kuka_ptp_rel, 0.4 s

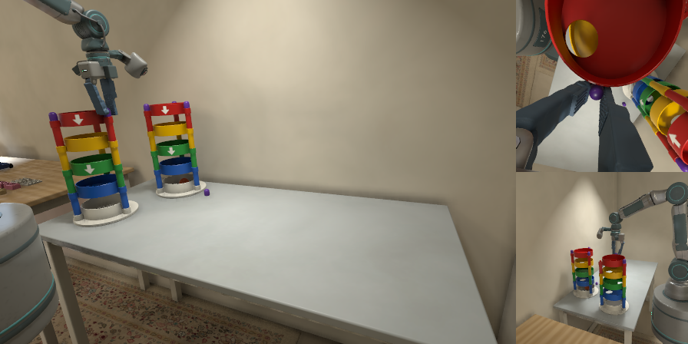R joints 5 2 112 0 63 77, 453 -39 357, 4 0 -100, 99 13 4, 20. Torso joints 94. Base. Camera -182 -865 397, 86 43 -28, 43 -90 -6

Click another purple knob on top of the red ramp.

PTP_REL {A1 0.10, A2 0.10, A3 -0.15, A4 0.04, A5 0.08, A6 -0.12}
GRIP(42.2)
